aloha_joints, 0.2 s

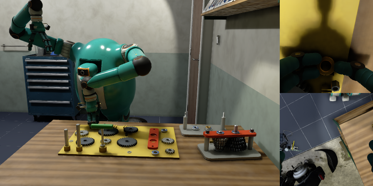R joints 107 72 -46 115 126 -115 -11, 315 -198 402, 0 0 -100, 0 100 0, 126, tips 0 -75 146, 12 74 147, -12 74 147. L joints 81 58 -90 123 -104 79 -72, 334 184 10, -4 14 -99, -92 -38 -2, 17, tips 0 19 130, 12 -15 131, -12 -16 131. Torso joints 480. Base. Camera 1348 933 507, -87 -42 -24, -44 90 1
[1.421, 1.004, -1.563, 2.151, -1.814, 1.388, -1.261, 0.14, 0.000, 0.019, 0.130, 0.012, -0.015, 0.131, -0.012, -0.016, 0.131, 1.864, 1.255, -0.808, 2.001, 2.200, -2.005, -0.187, 1.00, 0.000, -0.075, 0.146, 0.012, 0.074, 0.147, -0.012, 0.074, 0.147, 0.480, 0.000, 0.000, 0.000]

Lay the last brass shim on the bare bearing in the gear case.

[1.420, 1.003, -1.564, 2.149, -1.816, 1.386, -1.262, 0.14, 0.000, 0.021, 0.130, 0.012, -0.011, 0.130, -0.012, -0.017, 0.130, 1.865, 1.254, -0.808, 2.001, 2.200, -2.006, -0.187, 1.00, 0.000, -0.075, 0.146, 0.012, 0.074, 0.147, -0.012, 0.074, 0.147, 0.479, 0.000, 0.000, 0.000]
